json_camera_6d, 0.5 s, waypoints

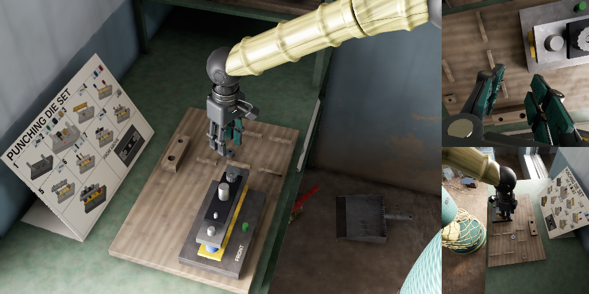R 12 -16 1263, 0 70 71, -72 50 -49, 42. Camera 1080, -1 -69 -72
{"arm": {"position": [0.012, -0.016, 1.263], "rotation": [0.694, 0.510, -0.507, -0.720, 0.496, -0.486], "gripper": 0.042}}

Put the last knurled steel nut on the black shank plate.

{"arm": {"position": [0.013, -0.019, 1.298], "rotation": [0.984, 0.125, -0.129, -0.179, 0.704, -0.687], "gripper": 0.042}}
